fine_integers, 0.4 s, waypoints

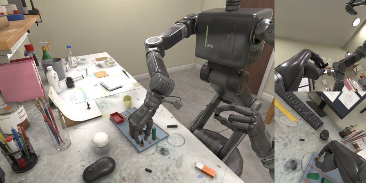R 627 86 40, 0 0 -100, 100 0 0, 7, tips 15 31 124, 15 62 125, 7 44 74, -10 40 66, -21 39 60. L 479 277 204, 34 -94 0, 0 0 -100, 6, tips 15 -35 124, 25 -56 125, 6 -56 125, -11 -43 56, -22 -42 51. Base. Camera 898 478 511, -48 -73 -48, -82 57 -4
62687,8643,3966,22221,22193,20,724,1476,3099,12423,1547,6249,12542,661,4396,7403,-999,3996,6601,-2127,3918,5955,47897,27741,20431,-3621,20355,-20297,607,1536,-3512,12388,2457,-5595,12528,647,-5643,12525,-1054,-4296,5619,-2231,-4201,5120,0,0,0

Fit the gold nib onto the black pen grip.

62678,8662,3950,22218,22198,8,0,1476,3599,12423,1547,5749,12542,658,4389,7404,-1003,3998,6564,-2101,3928,5959,47903,27741,20428,-3636,20350,-20314,0,1695,-5111,11801,2266,-4873,12285,582,-4894,12168,-1071,-4310,5590,-2193,-4203,5121,-1,10,-1
